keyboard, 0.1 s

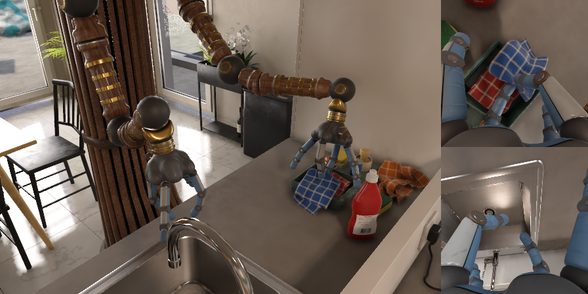R -120 638 803, 20 96 -18, 97 -22 -12, 41, tips 0 -30 179, 146 0 158, 0 30 179, -146 0 158. L 327 694 1062, -21 91 -36, -64 -40 -65, 0, tips 0 11 176, 116 0 177, 0 -9 174, -116 0 177. Base. Camera 1686, -1 48 88, 100 3 0

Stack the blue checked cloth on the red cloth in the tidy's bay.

L> d5 f1 w4
